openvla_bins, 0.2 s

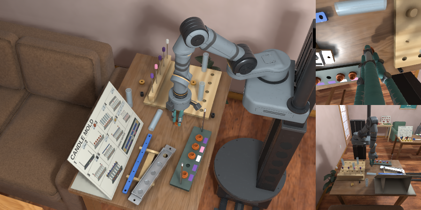R 96 73 1775, 0 63 78, -23 -76 61, 21. Base. Camera 1498, -1 -62 -78

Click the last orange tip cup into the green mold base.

133 148 106 129 132 133 24 128 128 128
